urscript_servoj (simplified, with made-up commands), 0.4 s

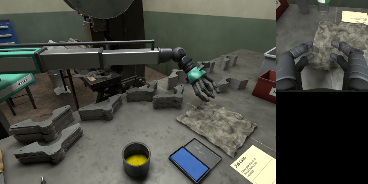R joints -13 243 243 -45 -58 152, 1152 108 837, 66 -46 -60, -57 -82 0, 43, tips 18 -29 147, 18 29 146, -18 30 147, -18 -29 147. Torso joints 655. Camera 899 -538 1220, -12 85 -52, 99 14 -1
servoj([-0.2305, 0.243, 0.243, -0.7799, -1.0084, 2.6488])
rq_move(168)
set_thumb([0.018, -0.029, 0.147])
set_index([0.018, 0.029, 0.146])
set_middle([-0.018, 0.030, 0.147])
set_ring([-0.018, -0.029, 0.147])
set_torso([0.655])

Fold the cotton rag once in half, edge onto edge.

servoj([-0.2463, 0.270, 0.270, -0.7238, -1.1941, 2.7531])
set_index([0.018, 0.030, 0.146])
